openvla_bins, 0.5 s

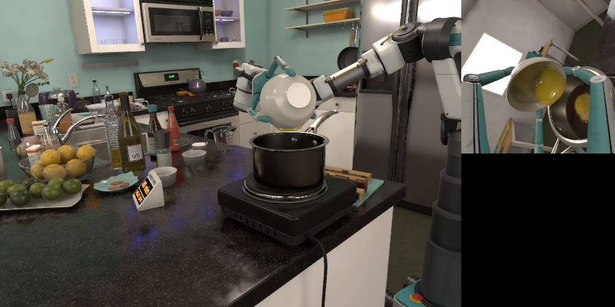R 129 -110 714, 23 39 -89, 2 91 40, 107, tips 0 -59 198, 50 31 199, -52 34 199. Base. Camera 371, -5 -96 -28

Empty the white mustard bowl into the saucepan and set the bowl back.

129 132 123 164 124 135 134 128 128 128 128 128 128 128 128 128 128 128 128
